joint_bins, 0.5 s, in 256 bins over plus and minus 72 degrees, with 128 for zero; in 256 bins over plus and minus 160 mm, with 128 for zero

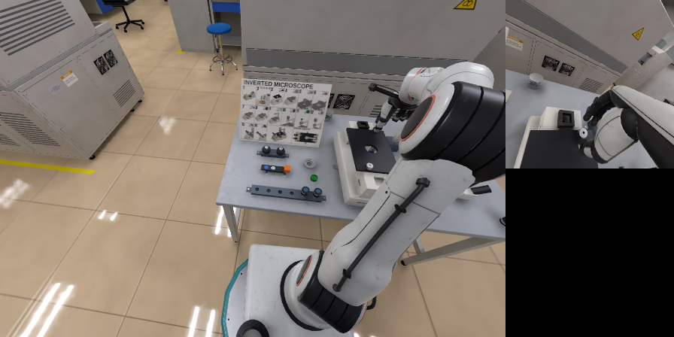R joints 29 22 90 -14 33 0, 688 -332 905, 4 -2 -100, 84 -54 4, 41, tips 21 35 177, 34 98 178, 9 98 178, -14 57 94, -30 55 84. Torso joints 377. Base. Camera 15 161 1435, 59 5 -80, 9 -100 0

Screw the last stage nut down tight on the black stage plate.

128 129 131 130 123 129 77 128 128 128 128 128 128 128 128 128 128 128 128 128 128 128 128 128 128 128
